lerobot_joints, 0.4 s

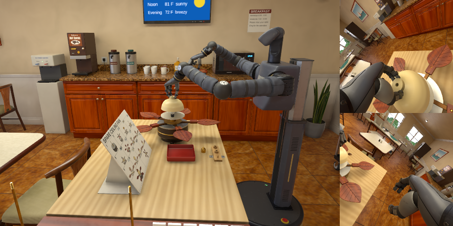R joints 114 77 -84 112 79 -76 35, 520 -370 1174, 17 0 -99, 99 0 17, 41, tips 15 19 125, 24 75 125, 6 75 125, -10 40 66, -22 39 60. L joints 87 17 -71 71 74 -69 11, 663 -2 1054, 1 -1 -100, -76 66 -2, 30, tips 14 -23 124, 23 -68 125, 5 -69 125, -10 -43 56, -22 -42 51. Torso joints 675. Base. Camera 573 1484 1437, 7 -95 -32, -100 -7 -1
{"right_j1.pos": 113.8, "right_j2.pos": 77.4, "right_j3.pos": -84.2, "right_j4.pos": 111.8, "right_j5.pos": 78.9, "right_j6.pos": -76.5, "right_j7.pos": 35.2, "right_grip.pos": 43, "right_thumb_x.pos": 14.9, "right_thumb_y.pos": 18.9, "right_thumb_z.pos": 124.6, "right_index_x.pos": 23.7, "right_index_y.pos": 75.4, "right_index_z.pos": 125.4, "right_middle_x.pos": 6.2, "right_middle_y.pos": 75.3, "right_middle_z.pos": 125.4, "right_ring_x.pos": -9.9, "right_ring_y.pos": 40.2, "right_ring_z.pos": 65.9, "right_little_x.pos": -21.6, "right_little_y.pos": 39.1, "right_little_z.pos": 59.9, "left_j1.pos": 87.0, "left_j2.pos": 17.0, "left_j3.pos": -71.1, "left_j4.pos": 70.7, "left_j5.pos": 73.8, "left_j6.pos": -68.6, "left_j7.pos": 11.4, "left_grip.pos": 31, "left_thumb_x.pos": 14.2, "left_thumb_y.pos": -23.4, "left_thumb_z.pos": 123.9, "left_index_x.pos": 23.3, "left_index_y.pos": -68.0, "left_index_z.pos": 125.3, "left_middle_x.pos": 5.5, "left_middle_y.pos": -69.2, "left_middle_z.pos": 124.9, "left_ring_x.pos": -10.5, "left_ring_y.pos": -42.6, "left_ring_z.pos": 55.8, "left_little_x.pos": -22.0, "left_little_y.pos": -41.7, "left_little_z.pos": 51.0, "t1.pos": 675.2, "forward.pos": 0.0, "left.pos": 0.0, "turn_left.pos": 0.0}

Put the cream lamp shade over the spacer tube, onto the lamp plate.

{"right_j1.pos": 113.8, "right_j2.pos": 77.4, "right_j3.pos": -84.2, "right_j4.pos": 111.8, "right_j5.pos": 78.9, "right_j6.pos": -76.5, "right_j7.pos": 35.2, "right_grip.pos": 43, "right_thumb_x.pos": 15.0, "right_thumb_y.pos": 18.7, "right_thumb_z.pos": 124.6, "right_index_x.pos": 23.6, "right_index_y.pos": 75.0, "right_index_z.pos": 125.4, "right_middle_x.pos": 6.2, "right_middle_y.pos": 75.3, "right_middle_z.pos": 125.3, "right_ring_x.pos": -10.0, "right_ring_y.pos": 40.2, "right_ring_z.pos": 65.9, "right_little_x.pos": -21.2, "right_little_y.pos": 39.1, "right_little_z.pos": 59.5, "left_j1.pos": 86.2, "left_j2.pos": 17.2, "left_j3.pos": -71.3, "left_j4.pos": 71.1, "left_j5.pos": 73.3, "left_j6.pos": -68.1, "left_j7.pos": 11.5, "left_grip.pos": 16, "left_thumb_x.pos": 17.6, "left_thumb_y.pos": -52.7, "left_thumb_z.pos": 113.8, "left_index_x.pos": 21.4, "left_index_y.pos": -53.1, "left_index_z.pos": 121.1, "left_middle_x.pos": 5.4, "left_middle_y.pos": -54.0, "left_middle_z.pos": 119.0, "left_ring_x.pos": -10.7, "left_ring_y.pos": -42.7, "left_ring_z.pos": 55.7, "left_little_x.pos": -21.4, "left_little_y.pos": -41.2, "left_little_z.pos": 51.4, "t1.pos": 675.2, "forward.pos": 0.0, "left.pos": 0.0, "turn_left.pos": 0.0}
